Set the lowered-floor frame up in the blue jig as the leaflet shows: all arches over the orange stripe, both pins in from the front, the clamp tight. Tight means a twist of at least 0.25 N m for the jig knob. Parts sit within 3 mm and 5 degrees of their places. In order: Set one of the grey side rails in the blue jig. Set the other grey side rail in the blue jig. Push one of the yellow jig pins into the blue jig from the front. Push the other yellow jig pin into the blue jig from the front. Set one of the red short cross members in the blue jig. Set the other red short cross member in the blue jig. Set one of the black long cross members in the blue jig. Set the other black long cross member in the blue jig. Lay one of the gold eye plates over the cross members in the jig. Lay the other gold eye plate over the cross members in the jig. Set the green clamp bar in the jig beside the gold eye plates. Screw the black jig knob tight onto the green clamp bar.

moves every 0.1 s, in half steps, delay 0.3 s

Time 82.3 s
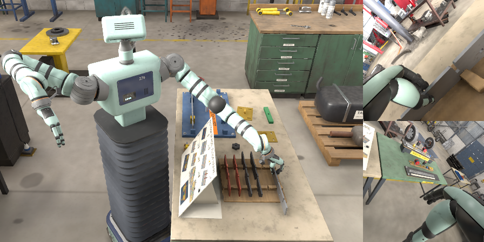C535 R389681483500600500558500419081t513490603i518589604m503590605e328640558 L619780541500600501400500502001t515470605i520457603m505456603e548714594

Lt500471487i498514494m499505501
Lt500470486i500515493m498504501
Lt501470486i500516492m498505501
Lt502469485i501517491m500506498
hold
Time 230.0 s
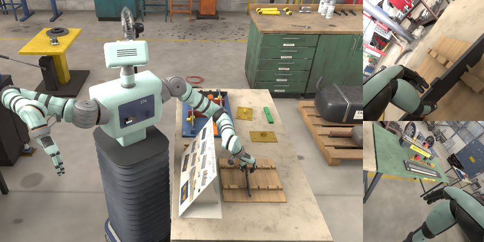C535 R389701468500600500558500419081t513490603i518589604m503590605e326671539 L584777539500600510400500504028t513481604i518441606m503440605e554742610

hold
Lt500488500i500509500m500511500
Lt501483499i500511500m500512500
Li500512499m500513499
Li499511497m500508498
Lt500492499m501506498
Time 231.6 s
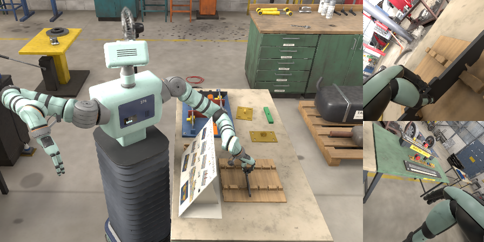C535 R389701468500600500558500419081t513490603i518589604m503590605e326671539 L584777539500600510400500504000t513469605i518457604m504456603e554742610

L500488500
L500484500
L499482502
L497484503
L497486503
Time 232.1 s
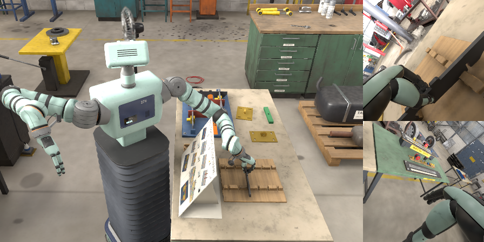C535 R389701468500600500558500419081t513490603i518589604m503590605e326671539 L584777539500600510400500504000t513469605i518457604m506456603e554742610

L499490502
hold
hold
L499488502498502499500
L499484502497502500500
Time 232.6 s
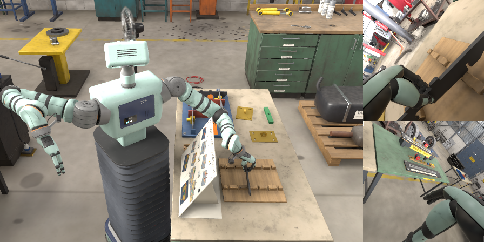C535 R389701468500600500558500419081t513490603i518589604m503590605e326671539 L584775539500600510400500504000t513469605i518457604m506456603e555742610

L497480503494500501500
L497476503
L499474502494500501500
L499474502493500499500
L499474502493500499500
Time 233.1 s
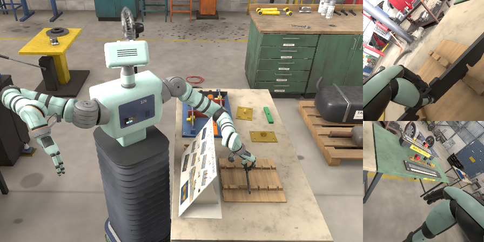C535 R389701468500600500558500419081t513490603i518589604m503590605e326671539 L584773539501600507400500504000t513469605i518457604m506457603e555741611

L499474502494500501500
L499476504494500501500
L499480504
L499486502497500500500
hold
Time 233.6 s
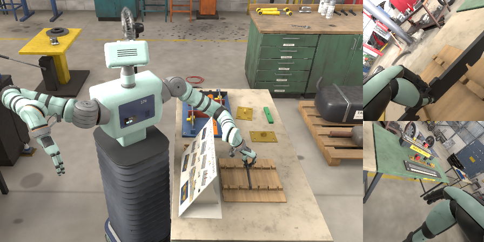C535 R389701468500600500558500419081t513490603i518589604m503590605e326671539 L584767539500600501400500504000t513469605i518457604m506457603e556740613

hold
L497490503
L497484503
L499478502
L499474502
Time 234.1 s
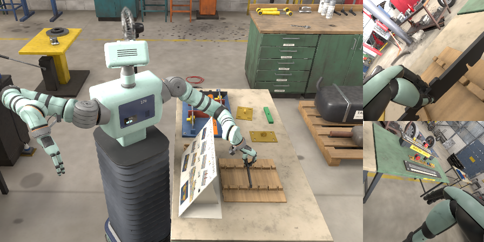C535 R389701468500600500558500419081t513490603i518589604m503590605e326671539 L584766539500600500400500505000t513469605i518457604m506457603e556739613

L498470509500502500500
L500464516500506500500
L501462524500510500500
L500464531500512500500
L502468542502516501500
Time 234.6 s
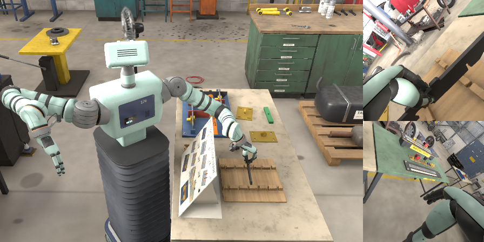C535 R389701468500600500558500419081t513490603i518589604m503590605e326671539 L584761540500600500400500506000t513469605i518457604m506457603e557738613

L504470552500520503500
L505476563500524503500
L506482572500528503500
L505488576502532504500
L506490579503534503500
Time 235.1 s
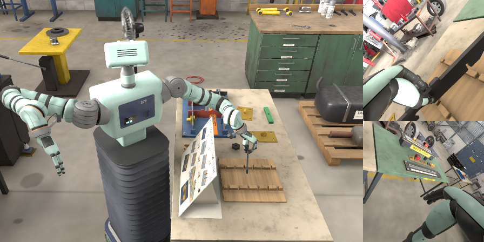C535 R389701468500600500558500419081t513490603i518589604m503590605e326671539 L585753551499600500402499521000t513469605i518457604m506457603e558733625

L502490584502534501500
L498492586502536501500
L492494586503536503500
L486494587503536503500e435516561
L477494586503536503500e433518551
